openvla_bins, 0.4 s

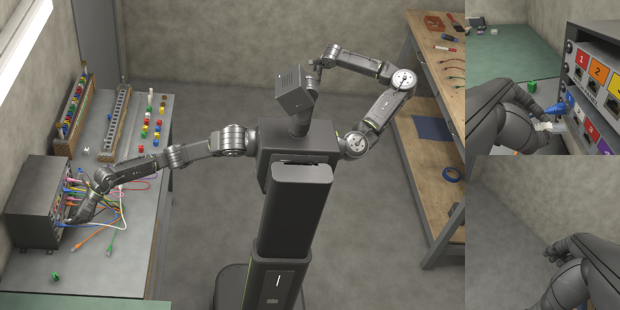R 363 -337 2106, -8 70 71, -2 -71 70, 81, tips 13 -10 103, 18 89 104, 3 90 105, -11 90 102, -24 88 86. L -590 236 1786, -71 50 49, -3 -72 70, 1, tips 8 -30 104, 13 -50 105, 6 -38 52, -9 -35 47, -18 -36 43. Base. Camera 1588, 8 -70 -71

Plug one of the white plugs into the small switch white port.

128 128 128 128 128 128 255 128 128 128 128 128 128 128 128 128 128 128 128 128 128 128 128 128 128 128 128 128 0 128 128 128 128 128 128 128 128 128 128 128 128 128 128 128 128 128 128
